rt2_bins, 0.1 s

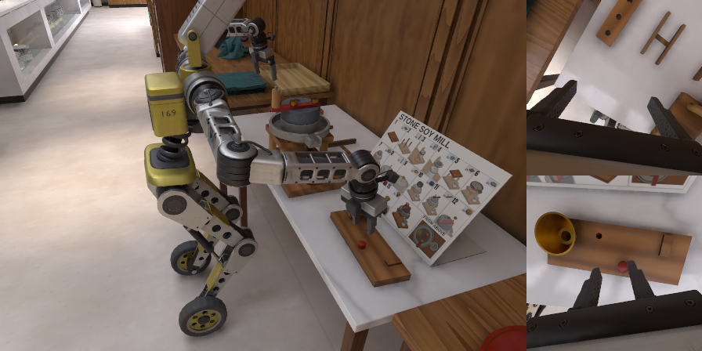R 374 -560 90, 25 8 -97, 29 -96 -1, 40. L 385 301 252, 24 9 -97, 34 -94 0, 110. Base. Camera -108 -1144 697, 27 80 -54, 95 -31 1

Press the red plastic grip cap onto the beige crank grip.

0 127 126 127 127 128 127 162 128 128 128 128 128 128 1 128 128 128
